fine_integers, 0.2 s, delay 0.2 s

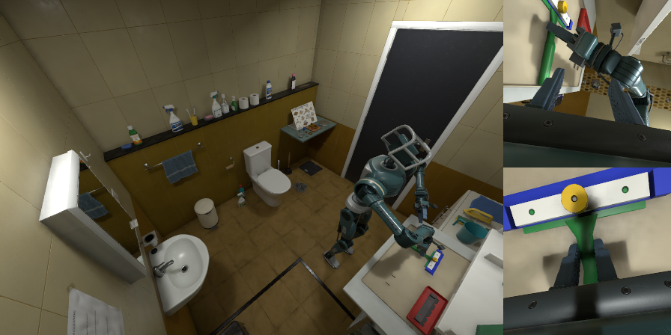R 465 -52 20, 34 1 -94, 5 -100 1, 20. L 347 85 153, 50 -83 -23, 2 -26 97, 60. Base. Camera 318 -1263 1374, -64 40 -66, 57 82 -7
46472,-5229,2019,30913,851,5469,2036,34658,8500,15314,17917,3837,4636,6037,0,0,0

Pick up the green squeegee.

46473,-5229,3319,30919,857,5465,0,34649,7522,14975,17568,3873,4572,6037,0,-1,0
